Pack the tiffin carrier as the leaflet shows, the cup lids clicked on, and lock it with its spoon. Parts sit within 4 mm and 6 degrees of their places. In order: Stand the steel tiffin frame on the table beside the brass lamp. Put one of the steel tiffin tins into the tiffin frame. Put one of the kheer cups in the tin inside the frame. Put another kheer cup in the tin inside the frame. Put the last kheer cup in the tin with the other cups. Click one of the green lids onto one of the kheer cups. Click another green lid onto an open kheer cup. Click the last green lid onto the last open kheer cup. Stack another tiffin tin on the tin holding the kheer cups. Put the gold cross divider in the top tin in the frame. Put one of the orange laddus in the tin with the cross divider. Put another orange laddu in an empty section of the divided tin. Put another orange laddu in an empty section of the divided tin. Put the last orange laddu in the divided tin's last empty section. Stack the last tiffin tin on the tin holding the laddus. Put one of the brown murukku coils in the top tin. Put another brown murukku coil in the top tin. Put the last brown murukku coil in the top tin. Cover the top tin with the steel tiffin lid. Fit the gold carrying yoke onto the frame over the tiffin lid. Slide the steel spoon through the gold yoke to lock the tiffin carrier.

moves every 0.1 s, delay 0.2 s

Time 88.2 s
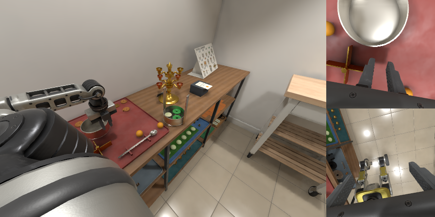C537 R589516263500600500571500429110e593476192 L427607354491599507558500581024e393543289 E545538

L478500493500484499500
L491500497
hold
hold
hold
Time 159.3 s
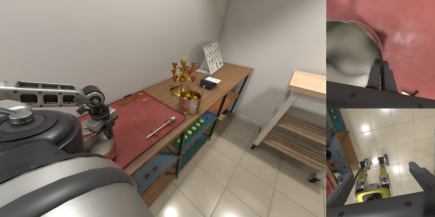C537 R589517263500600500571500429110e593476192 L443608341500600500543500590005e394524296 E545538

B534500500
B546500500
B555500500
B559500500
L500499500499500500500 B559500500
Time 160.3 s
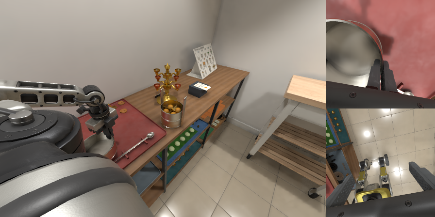C538 R589517263500600500571500429110e593476192 L442608341500600499543501590005e394524296 E545538

hold
hold
L511495505500502500500 B501500500
L525491512500505500500
L537486518500507500500
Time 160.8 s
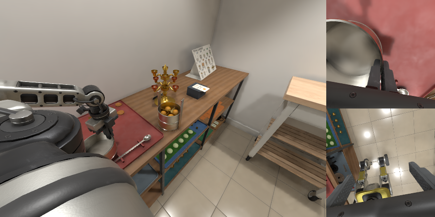C537 R589517263500600500571500429110e593477192 L445607342500600500544500590005e395524298 E545538

L544482520500508500500
L548480522500509500500
L550481523500510500500
L551481523500510500500
L551480523500509500500
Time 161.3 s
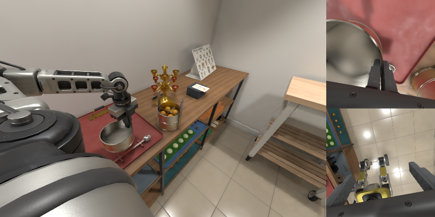C537 R589517263500600500571500429110e593476192 L468597353500600500558500581005e406529320 E545538

L551480524500509500500
L550482523500509500500
L549485523501508499500e544502529
L545489522501506500500e543498524
L535495518501504500500
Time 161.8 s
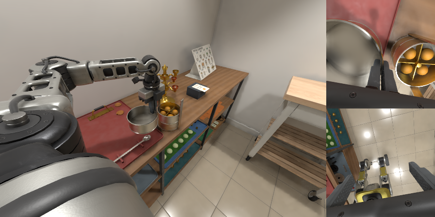C537 R589517263500600500571500429110e593476192 L496588366500600499571500570005e429534340 E545538

L524500513
L511501507
L503501502500500500500
hold
hold
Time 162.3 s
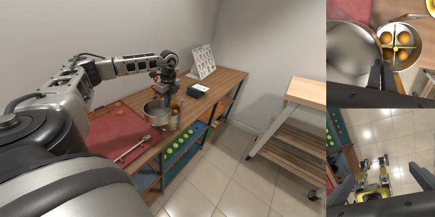C537 R589517263500600500571500429110e593476192 L508587372500600500574500567005e441534345 E545538

hold
hold
L499499500
hold
L499500500
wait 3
L507499509
L515499520
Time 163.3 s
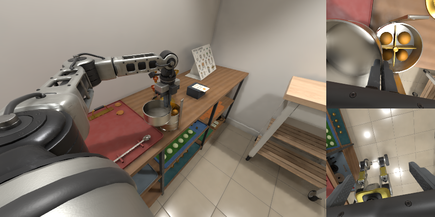C537 R589517263500600500571500429110e593476192 L508587372500600500574500567005e441534345 E545538

L520500525
L521500527
L521499528
L520499527
L516502522
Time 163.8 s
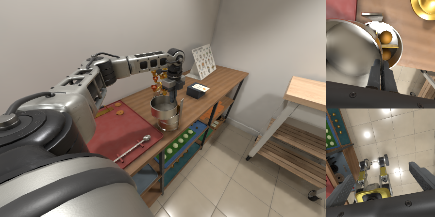C537 R589517263500600500571500429110e593476192 L518587385500600499574500567005e456534348 E545538

L511506516
L506510508
L502512502
L500508500
hold
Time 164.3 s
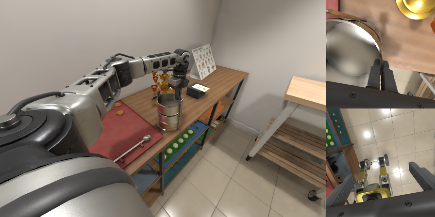C537 R589517263500600500571500429110e593476192 L523591393500600500574500567005e465536349 E545538

hold
L500500500500500500514
hold
hold
hold
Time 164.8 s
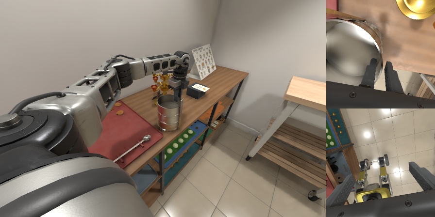C537 R589517263500600500571500429110e593476192 L523591393500600500574500567019e466536349 E545538

L500498500
L500489500
L499480499
L494480496
L486485492
L473491485
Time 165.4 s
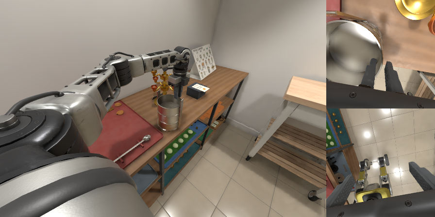C537 R589517263500600500571500429110e593476192 L522585392500600500574500567019e464533349 E545538

L460496478
L452498474
L450498473
L453500477
L457503484500500501500
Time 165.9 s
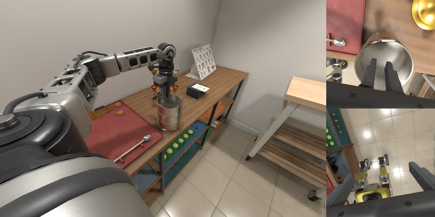C537 R589517263500600500571500429110e593476192 L500582380500600501574499567019e438533344 E545538

L458509499501500502500
L457515513502500503500
L454520521503499504500
L451522525504499505500
L450522526505499505500
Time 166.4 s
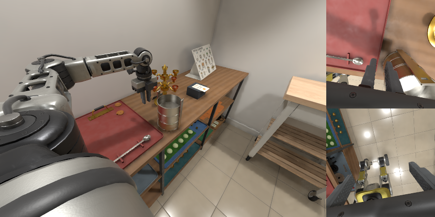C537 R589517263500600500571500429110e593476192 L476588382496600504573500568019e421533335 E545538

L450522527505499505500
L449522526505499505500
L450522526505499505500
L452521525505500504500
L456519523505500504500
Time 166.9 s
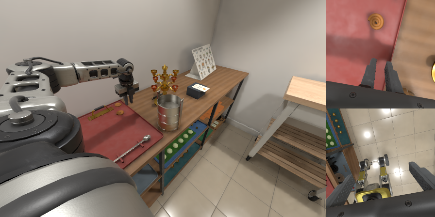C537 R589517263500600500571500429110e593476192 L448600396487598513572501569019e416533331 E545538

L466515518504499503500
L477510512503499502500
L489505506
hold
L501500501
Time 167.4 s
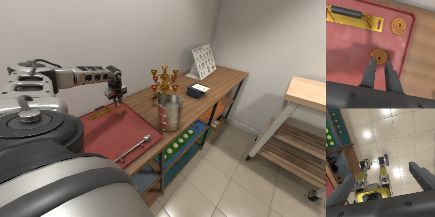C537 R589517263500600500571500429110e593476192 L432607405482597518572500570019e416533331 E545538

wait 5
L501500500
hold
hold
hold
L500513499500500500540
L500526499500500501540
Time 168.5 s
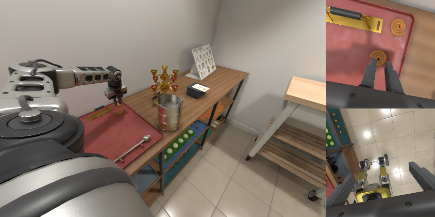C537 R589517263500600500571500429110e593476192 L432607405482597518571500570019e416534331 E545538

L500533499500500501536
L500533499
L499526500
L500517500
L501508500
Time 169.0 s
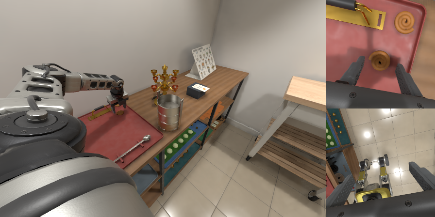C537 R589517263500600500571500429110e593476192 L432622405481597518571501570063e420537334 E545538

hold
hold
L499500500500500500483
hold
hold
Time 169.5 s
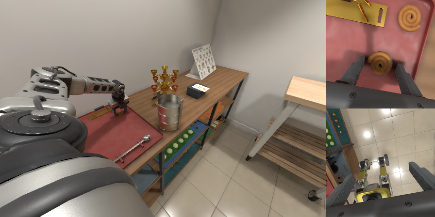C537 R589517263500600500571500429110e593476192 L432625405481597518571500570055e421538334 E545538

hold
L500498500
L501490499500501500500
L505481498500503500500
L515474493500510500500
L526470488500518500500
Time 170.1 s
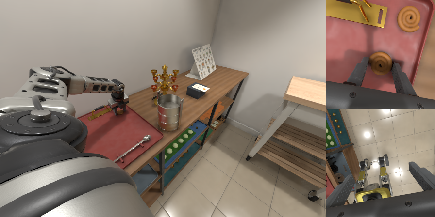C537 R589517263500600500571500429110e593476192 L433621404482597519573501568048e419537333 E545538

L536467483500524499500
L542465480500528499500
L544464479500530500500
L545465479500531500500
L546465478499531500500
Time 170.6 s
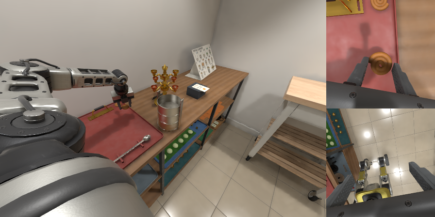C537 R589517263500600500571500429110e593476192 L450604396491596525594500534048e412531327 E545538

L546465477499530500500
L546465478499530500500
L546465478499530500500
L547468480500529499500
L547473484500527499500
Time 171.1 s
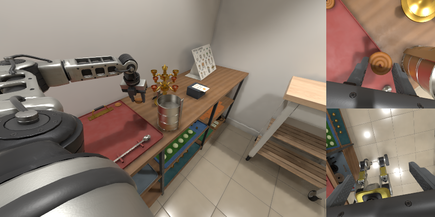C537 R589517263500600500571500429110e593476192 L475584384506597526597501477048e414531329 E545538

L548485495499520500500
L550498508499512500500e538507527
L549510518500506500500e541506525
L544515522
L534514519
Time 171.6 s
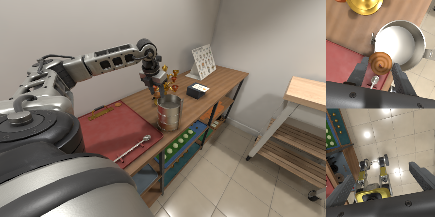C537 R589517263500600500571500429110e593477192 L502576381515597521581500442048e431535341 E545538

L524510514
L511505508
L503502503
hold
hold
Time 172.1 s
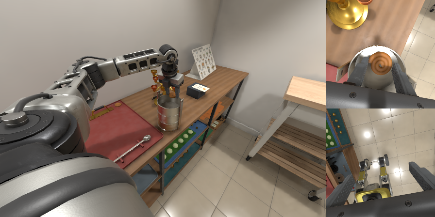C537 R589517263500600500571500429110e593476192 L516581388515597521581500441048e443537345 E545538

hold
hold
L499500500
hold
L499500500
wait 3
L502508501
L503517501499500500500
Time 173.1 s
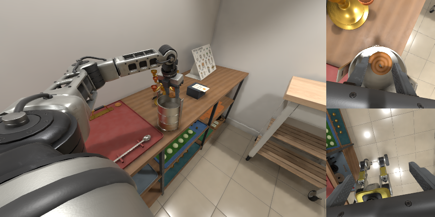C537 R589517263500600500571500429110e593476192 L515581389515597521581500442048e442537345 E545538

L502526501
L501531500
L500527499
L500518500
L500509500
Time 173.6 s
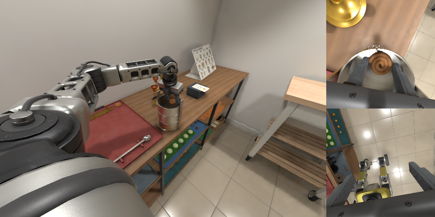C537 R589517263500600500571500429110e593476192 L516595389515597520581500442048e443540345 E545538

hold
hold
L500500500500500500506
hold
hold
hold
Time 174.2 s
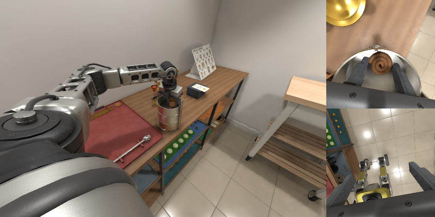C537 R589517263500600500571500429110e593476192 L516597389515597521581500442054e443541345 E545538

L500498500
L500487500
L499474500
L496466498
L490464494
L476467487
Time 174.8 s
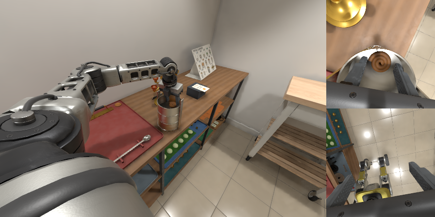C537 R589517263500600500571500429110e593476192 L516589389515597521581500442054e442538345 E545538

L463471481
L451482482
L444494485
L442506490
L442513493
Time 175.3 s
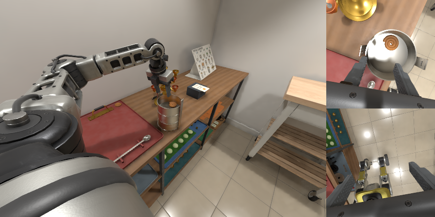C537 R589517263500600500571500429110e593476192 L497575381515597521581500442054e422533336 E545538

L442516495
L441516495e467490461
L441516495e472493461
L442516495500500500500e478493464
L442516496e482492466
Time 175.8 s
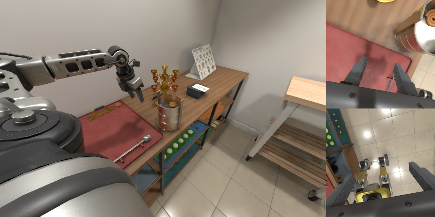C537 R589517263500600500571500429110e593477192 L465582377515597521581499442054e402527314 E545538

L442516496e486493469
L442516495e488496470
L442516495e491498475
L442516496e493501479
L442515496e495504484
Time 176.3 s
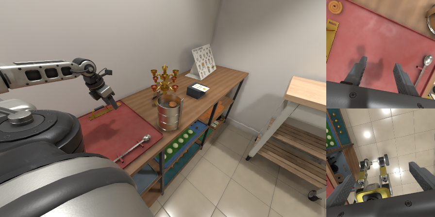C537 R589517263500600500571500429110e593476192 L432591375516597521581499442054e394524298 E545538

L442515496e496506487
L442516496e497509491
L442516495e498511495
L443516495e499514500
L445515496
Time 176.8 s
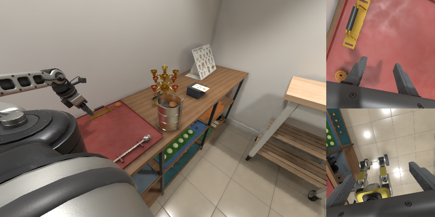C537 R589517263500600500571500429110e593476192 L400600373516597521581499442054e392528292 E545538

L449514496
L459511497501500501500
L472507498
L486503499
L496501500
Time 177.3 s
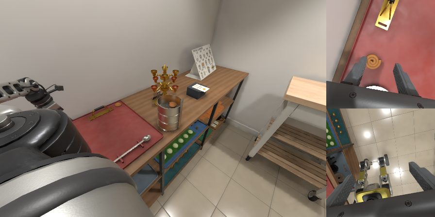C537 R589517263500600500571500429110e593477192 L373607370516596521581500442054e394535296 E545538

hold
hold
L500513500500500500509
L500526500
L500532501
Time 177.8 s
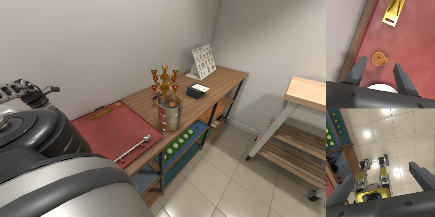C537 R589517263500600500571500429110e593477192 L371610370515596521581500441054e394537297 E545538

L500532501499500501500
L500526500
L500517500
L500508500
hold
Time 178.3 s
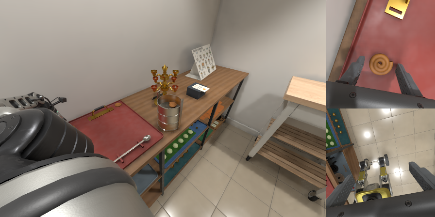C537 R589517263500600500571500429110e593477192 L371625370515597521581500442063e396544301 E545538

hold
L500499500500500500483
hold
hold
hold
L500499500
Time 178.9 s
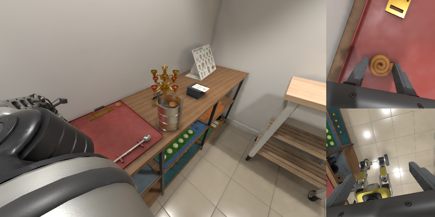C537 R589517263500600500571500429110e593477192 L371625371515597521581500442048e397544302 E545538

L501491500
L505483500500502500500
L518480500500509500500e495489487
L533480501500517500500
L546480501500523500500
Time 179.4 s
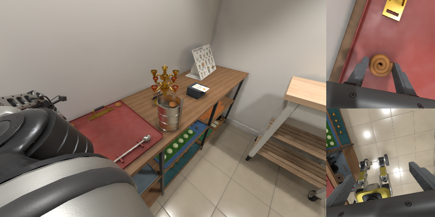C537 R589517263500600500571500429110e593477192 L375619371516597520577500437048e395541299 E545538

L555481501500528499500
L559481501500530499500
L560481502500530499500
L559481502500530500500e503496511
L559481501500530500500e504499513
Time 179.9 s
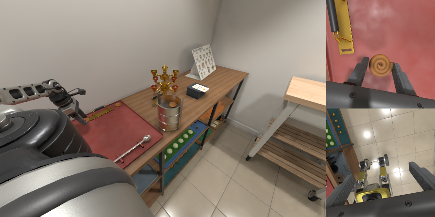C537 R589517263500600500571500429110e593477192 L405608371524597510536501407048e394534297 E545538

L558481501500530499500e507500519
L558481501499530499500e509499523
L558481502500530500500e512499527
L557481501500530500500
L557480501500530499500
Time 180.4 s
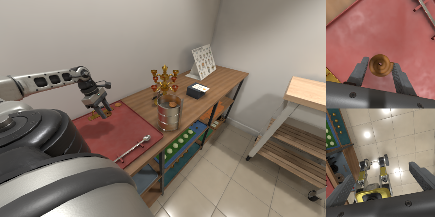C537 R589517263500600500571500429110e593476192 L437597372525597495479501402048e398533308 E545538

L557481501499530500500
L557481502499530500500
L557481502500529500500
L557481502500528499500
L557483502500526499500
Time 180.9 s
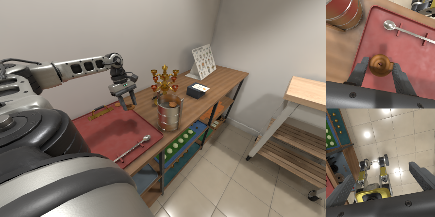C537 R589517263500600500571500429110e593476192 L468586372518597482429500430048e412532327 E545538

L558488503500521500500
L559493504500514500500e548495527
L558498504500507500500e548495523
L554501504e545496518
L542502504e536498512
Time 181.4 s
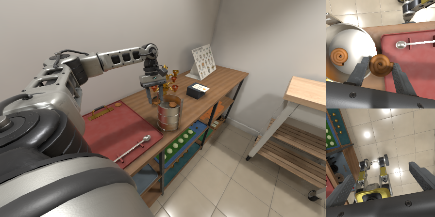C537 R589517263500600500571500429110e593476192 L501581374511597476409500458048e437530344 E545538

L529501503e525499507
L515501501e512502503
Le503502501
hold
hold
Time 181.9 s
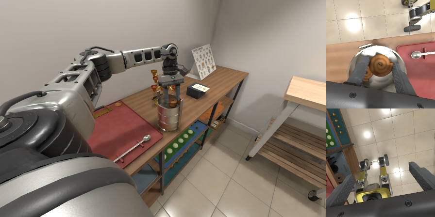C537 R589517263500600500571500429110e593476192 L515582375511597477409500458048e449530347 E545538

L499509499500501499500
L499518498
L499526498
L500530499
L501526500
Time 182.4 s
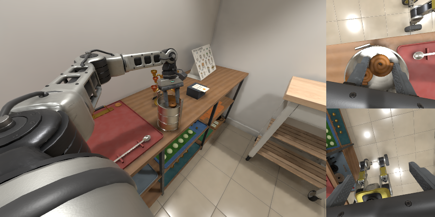C537 R589517263500600500571500429110e593477192 L514589375511597476409501459048e448533347 E545538

L501518500
L500509500
hold
hold
hold
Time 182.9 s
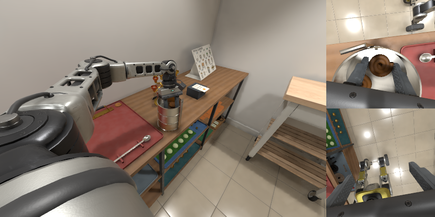C537 R589517263500600500571500429110e593477192 L515597375511597476409501459048e449536347 E545538

L499502500500500500506
hold
hold
L500500500
L500492500
L500479500
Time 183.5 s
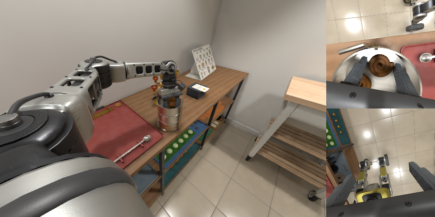C537 R589517263500600500571500429110e593477192 L514597375511597476409501459054e449536347 E545538

L498470500500499500500
L494469499500496500500
L482475499500486500500
L465484500500473500500
L452494504500464500500
